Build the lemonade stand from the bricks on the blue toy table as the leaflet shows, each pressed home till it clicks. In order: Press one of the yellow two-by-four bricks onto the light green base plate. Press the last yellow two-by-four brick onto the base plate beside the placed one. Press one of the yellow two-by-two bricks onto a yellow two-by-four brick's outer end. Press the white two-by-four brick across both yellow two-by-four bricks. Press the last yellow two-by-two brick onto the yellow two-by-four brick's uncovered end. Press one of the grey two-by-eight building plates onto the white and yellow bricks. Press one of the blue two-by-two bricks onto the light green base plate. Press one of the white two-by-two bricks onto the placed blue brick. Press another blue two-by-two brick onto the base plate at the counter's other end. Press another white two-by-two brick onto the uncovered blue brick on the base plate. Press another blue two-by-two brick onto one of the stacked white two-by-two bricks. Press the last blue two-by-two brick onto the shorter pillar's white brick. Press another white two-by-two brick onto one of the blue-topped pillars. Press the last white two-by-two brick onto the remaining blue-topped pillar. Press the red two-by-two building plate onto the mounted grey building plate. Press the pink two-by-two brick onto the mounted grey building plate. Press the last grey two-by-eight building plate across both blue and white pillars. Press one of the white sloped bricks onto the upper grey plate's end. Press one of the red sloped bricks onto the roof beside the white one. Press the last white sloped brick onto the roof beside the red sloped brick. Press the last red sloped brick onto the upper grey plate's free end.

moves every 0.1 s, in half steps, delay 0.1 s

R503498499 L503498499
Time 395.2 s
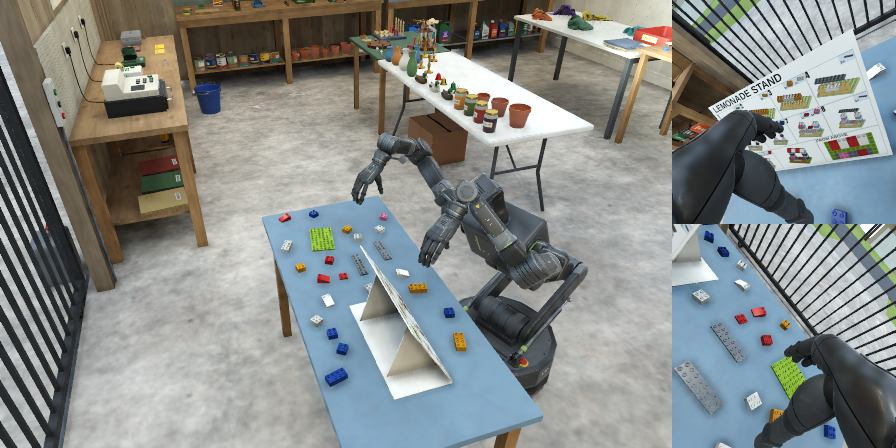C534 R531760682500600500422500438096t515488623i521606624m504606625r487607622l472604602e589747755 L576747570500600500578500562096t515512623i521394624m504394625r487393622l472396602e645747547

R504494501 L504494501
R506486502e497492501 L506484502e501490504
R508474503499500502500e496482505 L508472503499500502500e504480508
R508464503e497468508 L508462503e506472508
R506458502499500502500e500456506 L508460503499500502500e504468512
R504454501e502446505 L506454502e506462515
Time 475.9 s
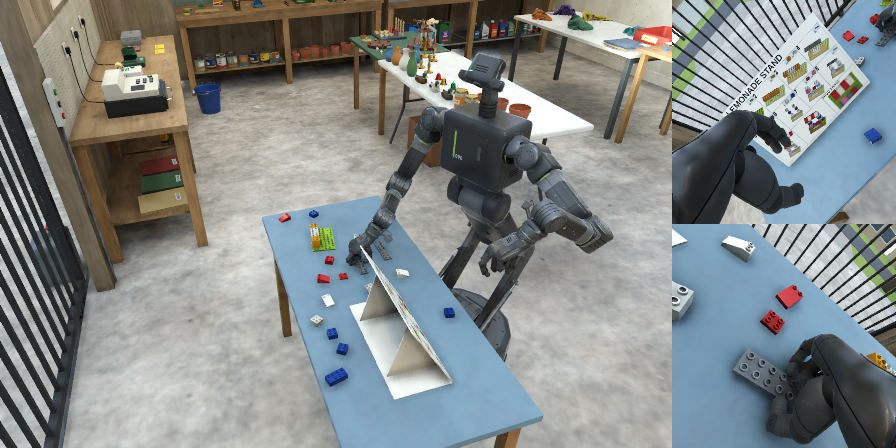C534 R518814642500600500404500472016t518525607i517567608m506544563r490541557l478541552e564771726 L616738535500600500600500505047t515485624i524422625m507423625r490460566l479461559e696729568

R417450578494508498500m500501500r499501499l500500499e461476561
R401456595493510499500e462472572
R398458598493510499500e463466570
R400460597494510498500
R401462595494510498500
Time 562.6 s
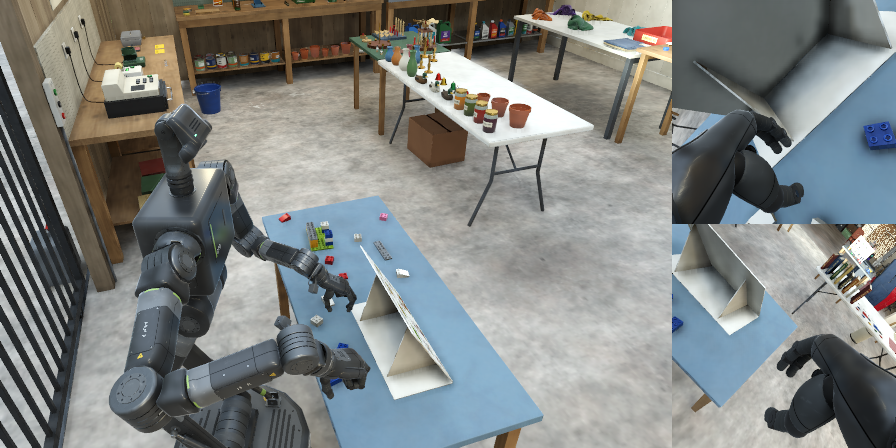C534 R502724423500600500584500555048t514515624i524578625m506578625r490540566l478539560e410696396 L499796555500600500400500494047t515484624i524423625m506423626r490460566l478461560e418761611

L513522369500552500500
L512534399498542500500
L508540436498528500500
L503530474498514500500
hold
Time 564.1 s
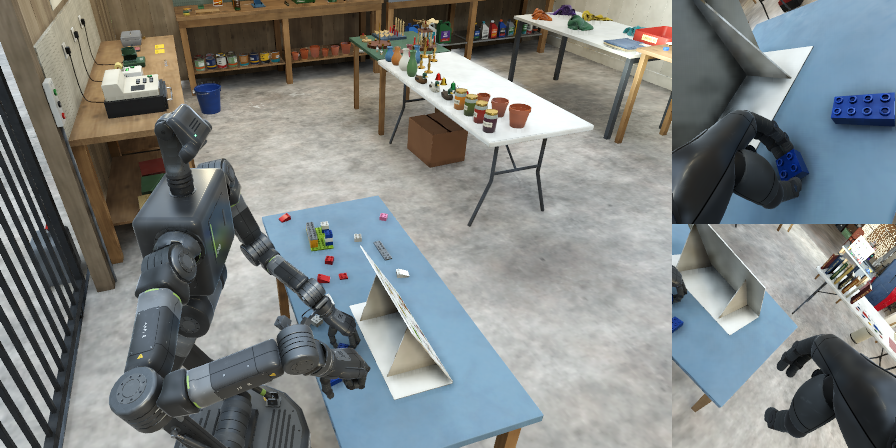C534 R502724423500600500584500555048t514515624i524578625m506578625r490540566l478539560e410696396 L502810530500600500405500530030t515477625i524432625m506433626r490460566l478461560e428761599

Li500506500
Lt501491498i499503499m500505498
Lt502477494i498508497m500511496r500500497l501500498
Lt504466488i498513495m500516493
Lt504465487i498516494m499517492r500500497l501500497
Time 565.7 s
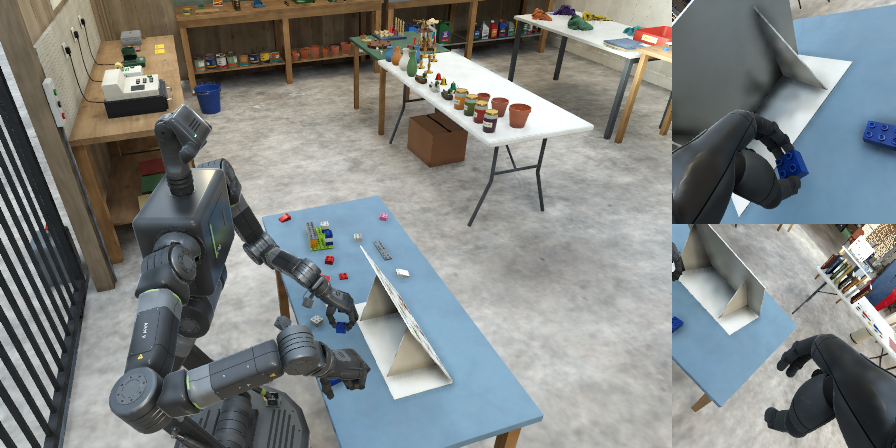C534 R502724423500600500584500555048t514515624i524578625m506578625r490540566l478539560e410696396 L501789536501600499400501507026t515475624i524435625m506435625r490459557l478459552e430760601

L483492641500456502500r499499499
L483500643502456500500
L483500643502456500500
L483500641502458500500e452484560
L483500641502458502500e456480560
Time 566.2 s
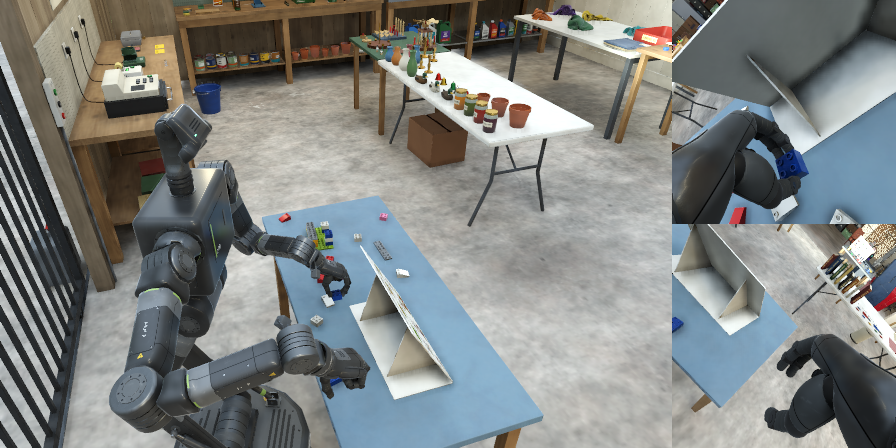C534 R502724423500600500584500555048t514515624i524578625m506578625r490540566l478539560e410696396 L496786571501600499405500469026t515475624i524435625m506435625r490458556l478459551e416760615

L483500643502456502500e458478554
L483500641500456500500
L483500641500456500500
L483500641500458500500
L483500641502458502500e471478535
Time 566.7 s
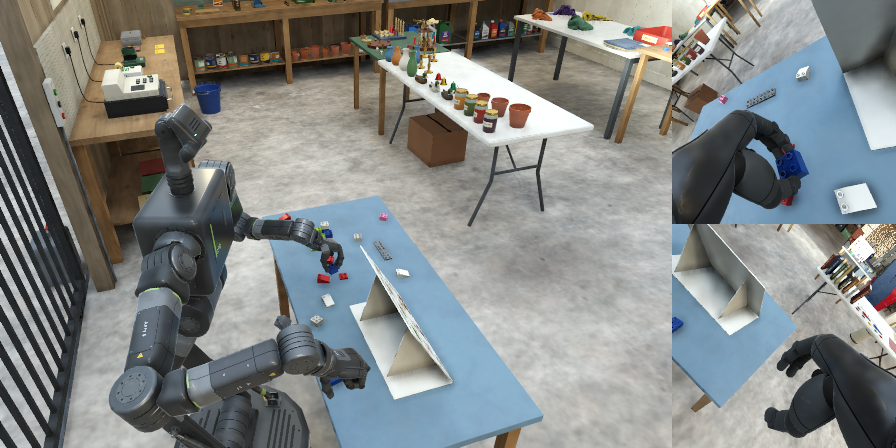C534 R502724423500600500584500555048t514515624i524578625m506578625r490540566l478539560e410696396 L492786606500600499423500436026t515475624i524435625m506435625r490458556l478459551e405755628

L483500641502456502500e477480533
L483500641502456500500e483482527
L483500641500456500500e487484521
L485500639500458500500e495486518
L485500637502458500500e505488518
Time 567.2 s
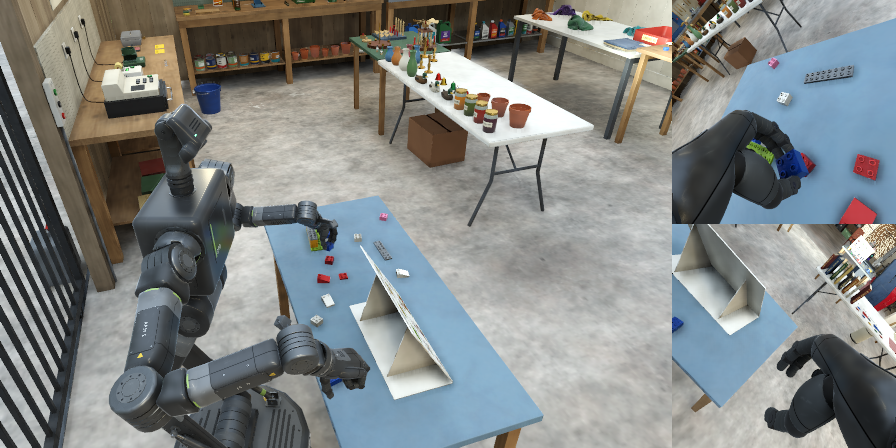C534 R502724423500600500584500555048t514515624i524578625m506578625r490540566l478539560e410696396 L488786641500600499452500412026t515475624i524435625m506435625r490458556l478459551e399750635

L483500637502458502500e513488520
L483498639502456502500e521486519
L483500639500458500500e529484521
L485504639502458500500e535484523
L485516637502458500500e545484520
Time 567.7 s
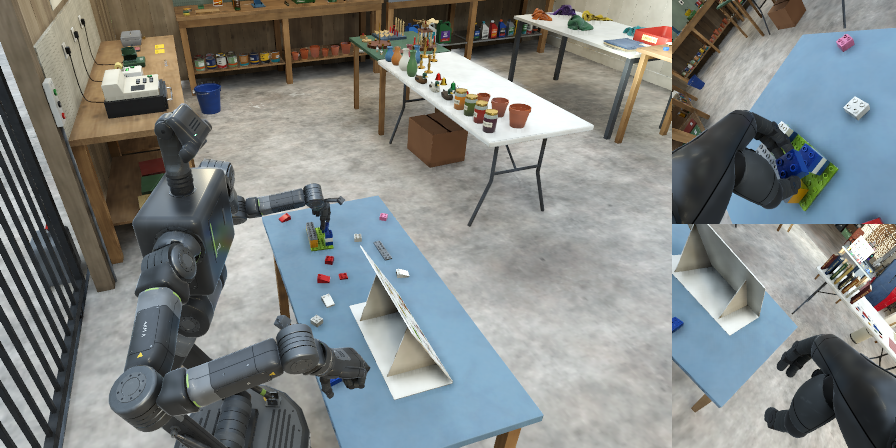C534 R502724424500600500584500555048t514515624i524578625m506578625r490540566l478539560e410696396 L483786676500600499487499401026t515475624i524435625m506435625r490458556l478459551e402746640

L487528625502458500500e553484516
L489544588502468500500
L496552546502478500500
L499538516
hold
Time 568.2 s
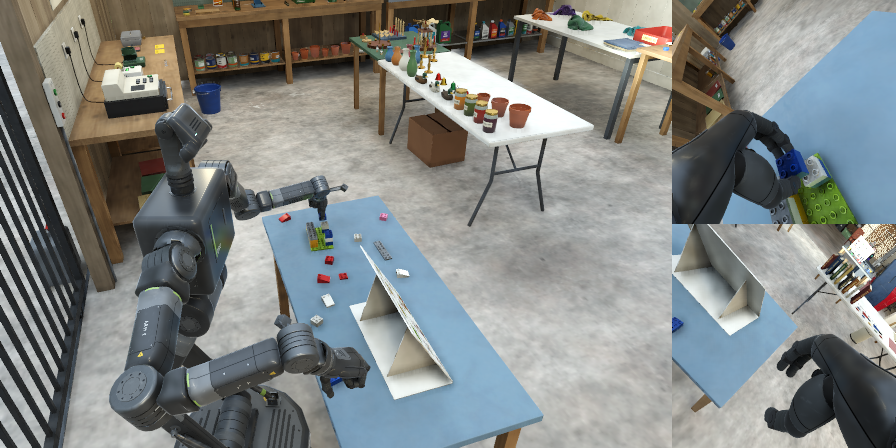C534 R502724424500600500584500555048t514515624i524578625m506578625r490540566l478539560e410696396 L480795702500600499518499402026t515475624i524435625m506435625r490458556l478459551e413743643

hold
hold
hold
L510504494500500502500
L516506489502498504500
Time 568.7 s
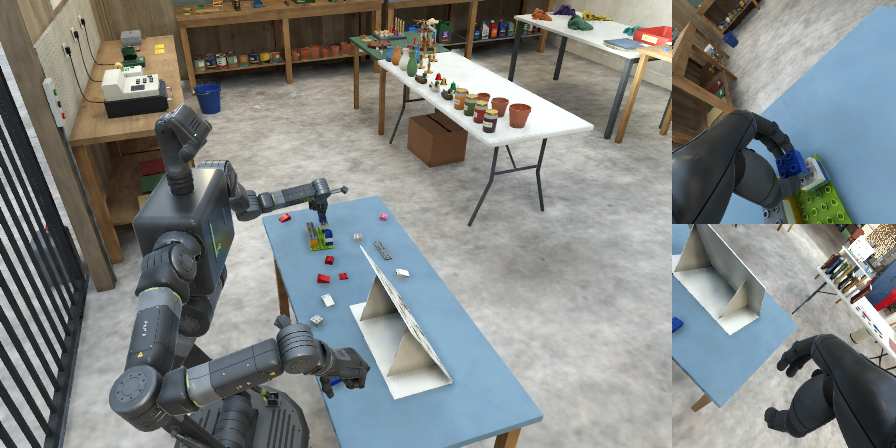C534 R502724424500600500584500555048t514515624i524578625m506578625r490540566l478539560e410696396 L480796702500600500519500402026t515475624i524435625m506435625r490458556l478459551e414744642

L514504491
L506502496
hold
hold
hold
hold
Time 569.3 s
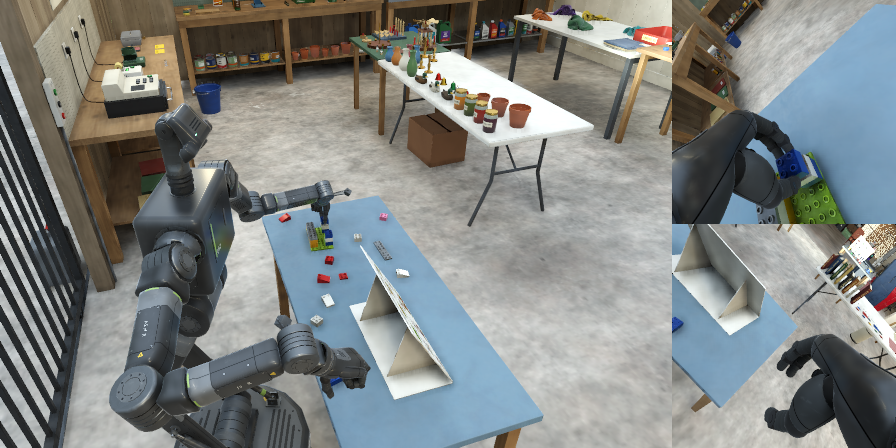C534 R502724424500600500584500555048t514515624i524578625m506578625r490540566l478539560e410696396 L482797701499600501520501402026t515475624i524435625m507435625r490458556l478459551e416744641

hold
L500502500
L500504500
L500506498498500500500
L500506498
L500506500
L500502500
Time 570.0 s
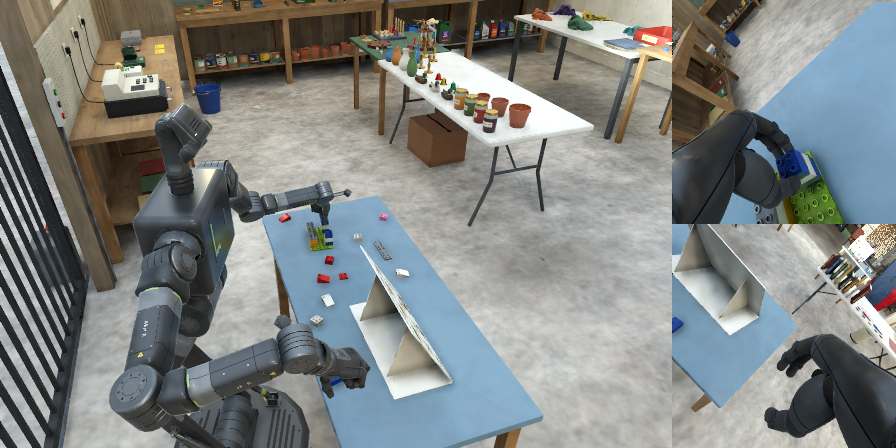C534 R502724424500600500584500555048t514515624i524578625m506578625r490540566l478539560e410696396 L482798701499600500520500402026t515475624i524435625m507435625r490458556l478459551e417744641

hold
Lt505466487i498515495r500499499
hold
L500506500
L500512498
L498518498
L498524496
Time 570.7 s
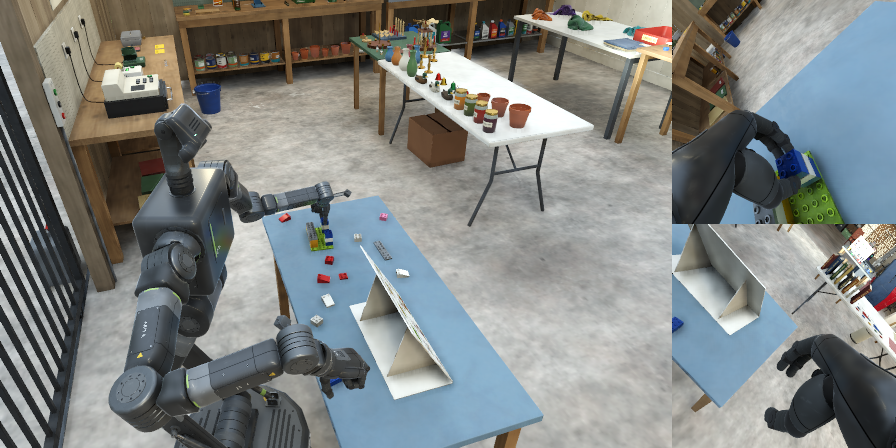C534 R502724423500600500584500555048t514515624i524578625m506578625r490540566l478539560e410696396 L482799701499600500520500402026t515475624i524435625m507435625r490457556l478459551e417744641

L498526496498500502500
hold
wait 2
L500510500498500500500t502482495i499508498m499509497
L500502500t500499500i500500501m500501500
L500500500500500500500t500501500i500499500m500499500
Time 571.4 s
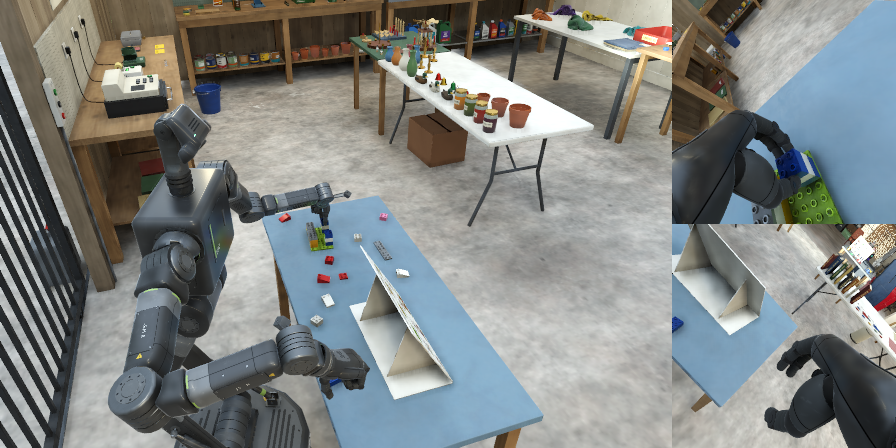C534 R502724423500600500584500555048t514515624i524578625m506578625r490540566l478539560e410696396 L482800701499600500520500402026t516475624i524434625m506434625r490457556l478459551e417745641

L500498500t500501500i500499500m500499500
L500490500t500501500i500498500m500498500
L502480500t500502500i500497500m500498500
L514464495t500507500i500492500m500491500r500501504l500501503
L534454487500504500500t500507500i500491500m500490500
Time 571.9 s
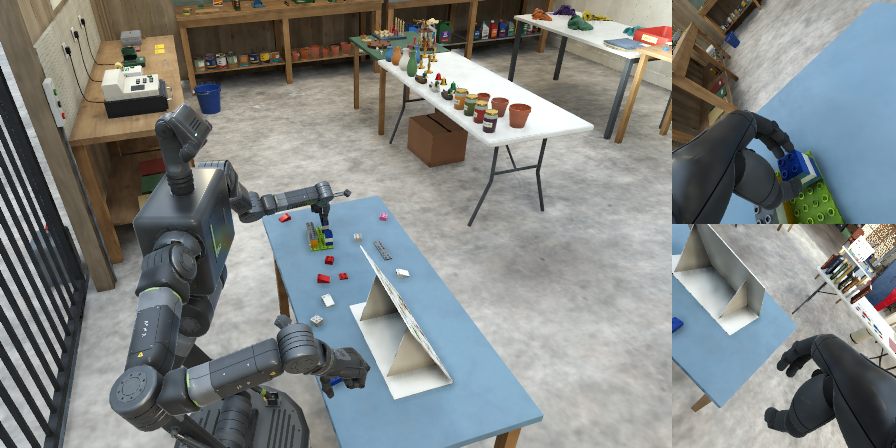C534 R502724424500600500584500555048t514515624i524578625m506578625r490540566l478539560e410696396 L482798701499600500519500402032t515478624i524431626m507431626r490457556l478459551e416745641

L569456471500508500500i499494500m500493500r500502507l501502506
L600468456500510500500t500501500l501501504
L618482447500512500500r500499503l500500503
L618496447500512500500r500500502l500500502
L604528454500512498500r500500502
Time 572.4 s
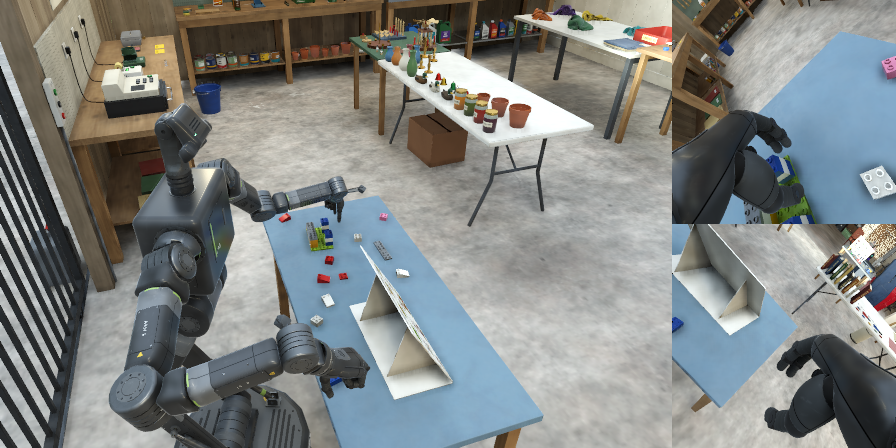C534 R502724424500600500584500555048t514515624i524578625m506578625r490540566l478539560e410696396 L500790693499600500513501401047t515485624i524423626m507422626r490459563l478460557e430743639

L583562463498510498500
L549576478500508498500r500501501l501500501
L520566491500506498500
L502542498
hold
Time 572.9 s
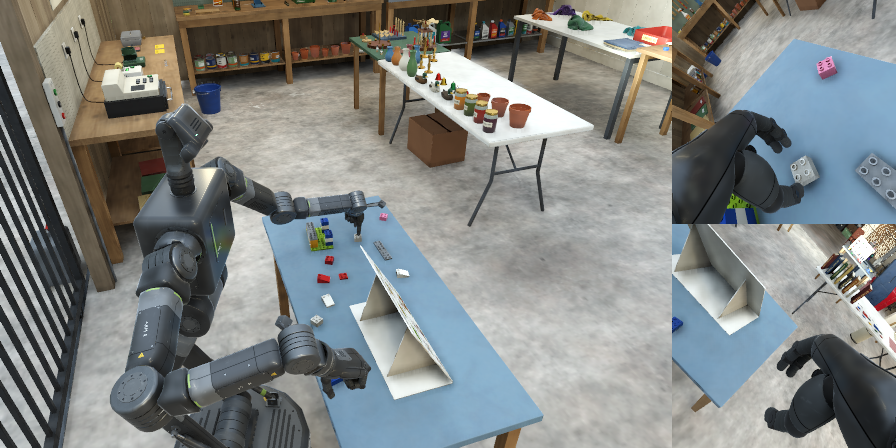C534 R503724424500600500584500555048t514515624i524578625m506578625r490540566l478539560e410696396 L519802685499600500505500400047t515484624i523423626m507422626r490460566l479461559e447740630

hold
hold
hold
L498500502
L498502502t500497500i500503500m500503500
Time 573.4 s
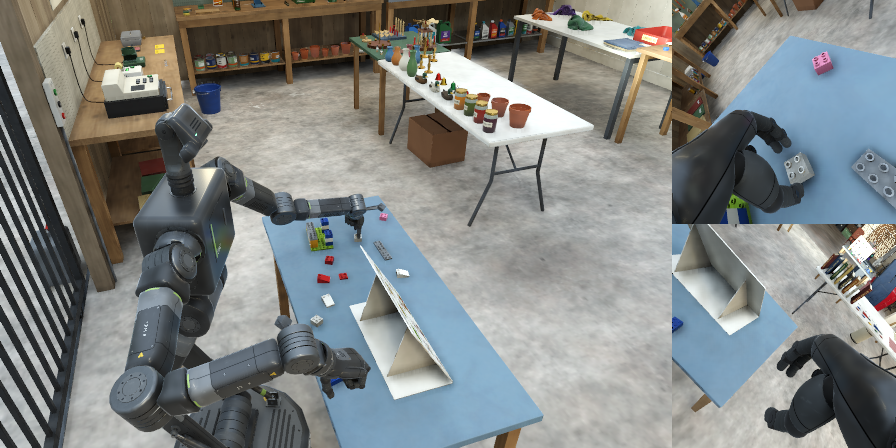C534 R502724424500600500584500555048t514515624i524578625m506578625r490540566l478539560e410696396 L519804685500600500505500400047t515484624i523423626m507422626r490460566l479461559e448740630

L498514502t500495500i500505500m500506500
L498528502t500495500i500505500
L498530502t500495500i500506500m500506500
L498522502t500496500i500506500m500506500
L498512500t500496500i500506500m500506500
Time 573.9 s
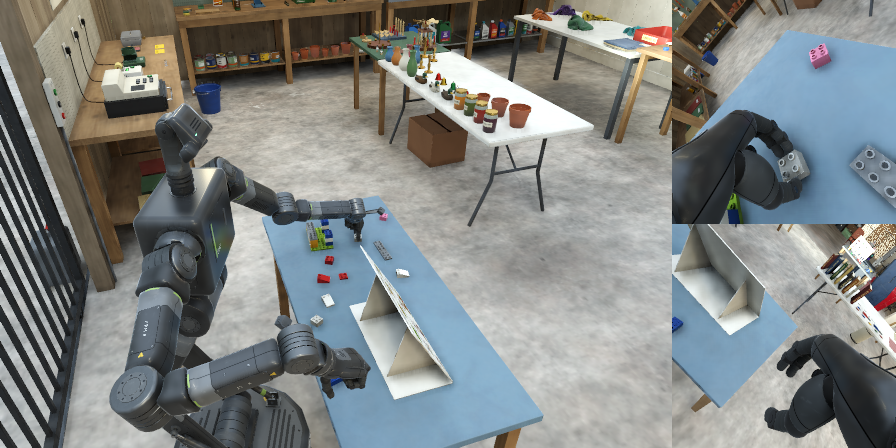C534 R502724424500600500584500555048t514515624i524578625m506578625r490540566l478539560e410696396 L518810685500600500505500400034t515478624i523430626m507430626r490460566l479461559e450739629

Lt500496500i500506500m500506500
Lt500495499i500503499m500503499
Lt501481495i499508497m499508496r500499498l500500498
Lt503469489i498513495m499513493r500500497
Lt503466487i498516494m499515493r500500497l501500497
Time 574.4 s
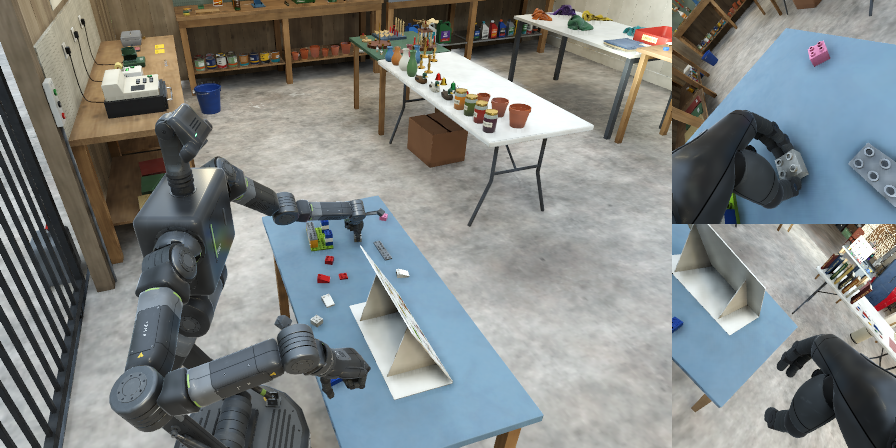C534 R502724424500600500584500555048t514515624i524578625m506578625r490540566l478539560e410696396 L518811685500600500505500400027t515476624i524434625m506434625r490460565l479461558e450739629

Li498517495m499516494r500500497
Lr500500497l501499498
Lr500500497l500500498
Li498518494m500517493r500500497l500500498
hold
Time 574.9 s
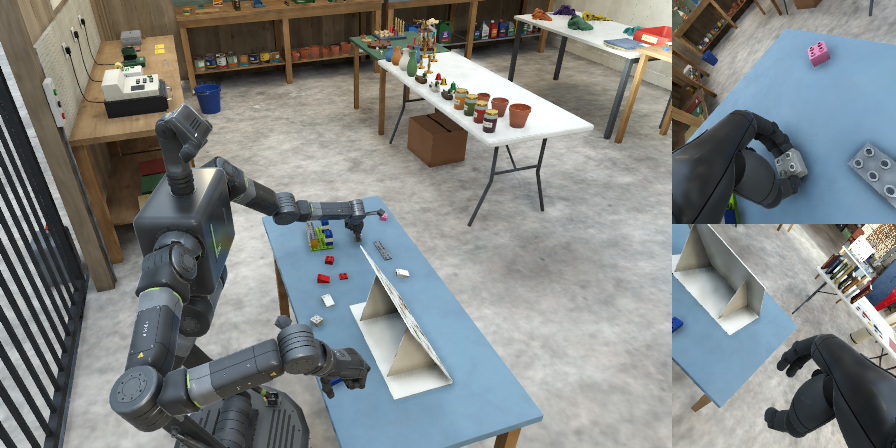C534 R502724424500600500584500555048t514515624i524578625m506578625r490540566l478539560e410696396 L518811685500600500505500400026t515474624i524434625m506434625r490460560l479460554e450739629

Lr500499498l500499498
L500494500
L500468502500498500500
L498434502500496500500r500499498l500499499
L490400500500494500500e463506529
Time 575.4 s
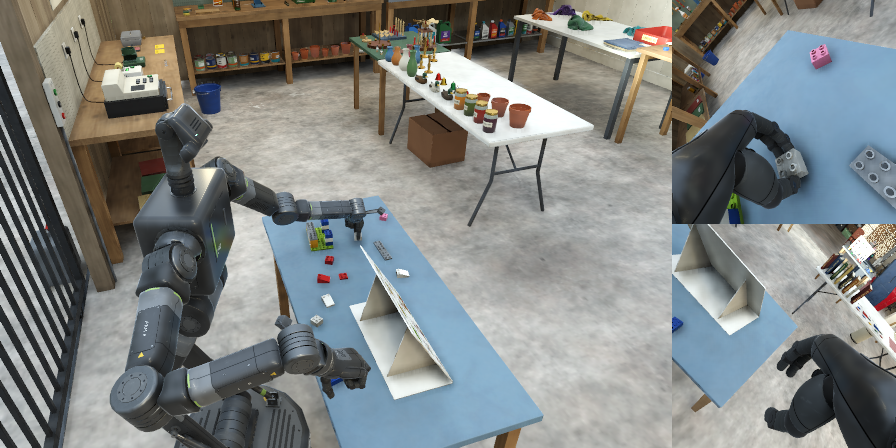C534 R503724424500600500584500555048t514515624i524578625m506578625r490540566l478539560e410696396 L518807685500600500506500400026t515474624i525434625m507434625r490459558l479459552e449739629

L474388493500492500500
L437406482500490500500t504468488r499498499
L401438474500488500500
L377476471498488500500
L379500471498490500500
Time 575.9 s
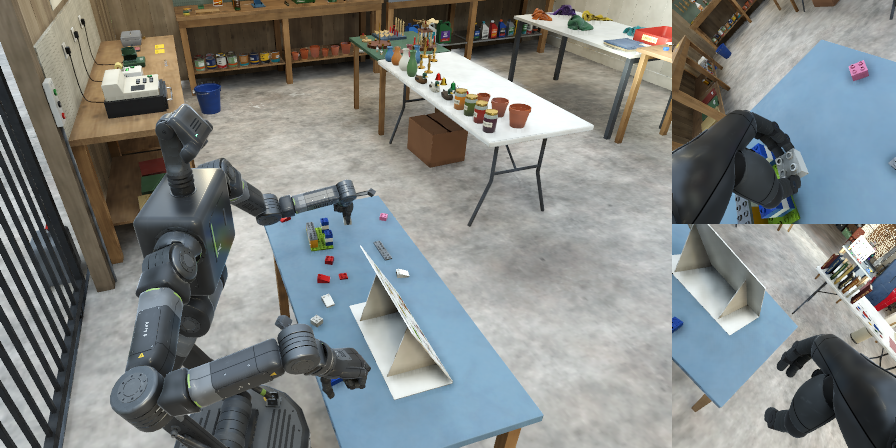C534 R503724424500600500584500555048t514515624i524578625m506578625r490540566l478539560e410696396 L504786682501600501514501401026t516474624i525434625m507434625r490457556l478458551e433744636

L405524476498492502500
L441536484500494502500
L474530493
hold
hold
